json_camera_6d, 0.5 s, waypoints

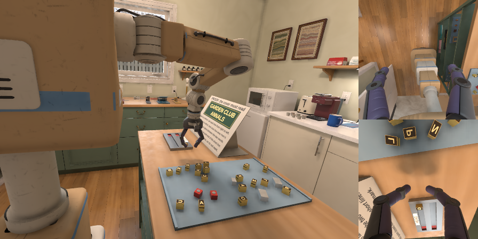R 57 124 818, -6 92 38, -99 -3 -10, 32, tips 0 -25 146, 0 24 147. L -545 -153 696, -6 96 27, 96 -2 28, 126, tips 0 75 146, 0 -74 147. Base. Camera 416, 6 -96 -27
{"right": {"position": [0.057, 0.124, 0.818], "rotation": [0.083, 0.383, -0.920, -0.995, -0.028, -0.101], "gripper": 0.032, "thumb": [0.000, -0.025, 0.146], "index": [0.000, 0.024, 0.147]}, "left": {"position": [-0.545, -0.153, 0.696], "rotation": [-0.276, -0.277, 0.920, 0.959, -0.022, 0.281], "gripper": 0.126, "thumb": [0.000, 0.075, 0.146], "index": [0.000, -0.074, 0.147]}, "base": [0.000, 0.000, 0.000]}

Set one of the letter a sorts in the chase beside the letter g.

{"right": {"position": [0.076, 0.164, 0.693], "rotation": [-0.137, 0.268, -0.954, -0.989, -0.095, 0.115], "gripper": 0.033, "thumb": [0.000, -0.025, 0.146], "index": [0.000, 0.025, 0.146]}, "left": {"position": [-0.545, -0.153, 0.696], "rotation": [-0.276, -0.279, 0.920, 0.959, -0.023, 0.281], "gripper": 0.126, "thumb": [0.000, 0.075, 0.146], "index": [0.000, -0.074, 0.147]}, "base": [0.000, 0.000, 0.000]}
